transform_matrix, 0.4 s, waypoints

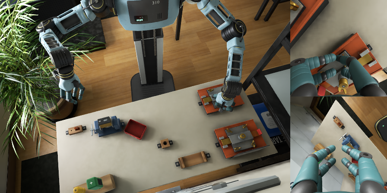R 491 -393 330, 31 -12 -94, -75 58 -32, 14, tips 19 -15 131, 19 15 131, -19 15 131, -19 -15 131. L 518 346 61, 0 0 -100, -56 -83 0, 0, tips 1 -2 132, 19 -13 105, -19 -13 105, -19 13 105. Base. Camera 925 -54 1138, -44 -2 -90, 11 99 -7
right matrix: -0.583 -0.753 0.307 0.491 -0.808 0.576 -0.123 -0.393 -0.084 -0.320 -0.944 0.330; gripper: 0.014; thumb: 0.019 -0.015 0.131; index: 0.019 0.015 0.131; middle: -0.019 0.015 0.131; ring: -0.019 -0.015 0.131
left matrix: 0.831 -0.556 -0.005 0.518 -0.556 -0.831 -0.002 0.346 -0.003 0.004 -1.000 0.061; gripper: 0.000; thumb: 0.001 -0.002 0.132; index: 0.019 -0.013 0.105; middle: -0.019 -0.013 0.105; ring: -0.019 0.013 0.105
base: 0.000 0.000 0.000

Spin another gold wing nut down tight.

right matrix: -0.583 -0.753 0.306 0.492 -0.808 0.576 -0.122 -0.395 -0.085 -0.318 -0.944 0.330; index: 0.019 0.016 0.131
left matrix: 0.831 -0.556 -0.002 0.484 -0.556 -0.831 0.001 0.337 -0.003 0.000 -1.000 0.059; thumb: 0.001 0.000 0.133; index: 0.019 -0.013 0.106; middle: -0.019 -0.013 0.106; ring: -0.019 0.013 0.106
base: 0.000 0.000 -0.001
